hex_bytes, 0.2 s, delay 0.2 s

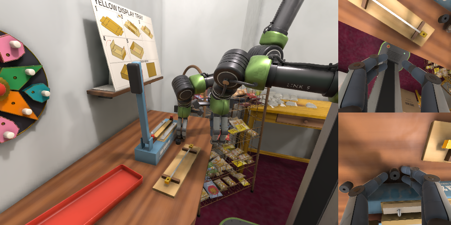R 72 360 687, -1 100 -5, -27 -5 -96, 29, tips 0 -23 145, 12 22 147, -12 22 146. L 157 264 489, 0 100 0, 2 0 100, 30, tips 0 24 145, 12 -23 146, -12 -23 146. Base. Camera 382, 1 35 94, 100 -2 0

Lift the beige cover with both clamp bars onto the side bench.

80080679F800800800C2D800800800800800800800800800800800800800800800C3B800800800800800800800800800800800800
